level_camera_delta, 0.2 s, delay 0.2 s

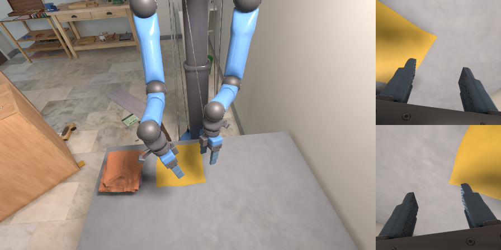R -87 647 354, 33 93 -13, -44 28 85, 64. L 48 660 418, -10 96 -25, 48 -17 -86, 64. Base. Camera 1643, -5 73 68, 100 6 0

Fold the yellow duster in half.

R500536499500500500500 L500537500500500500500 B500500500
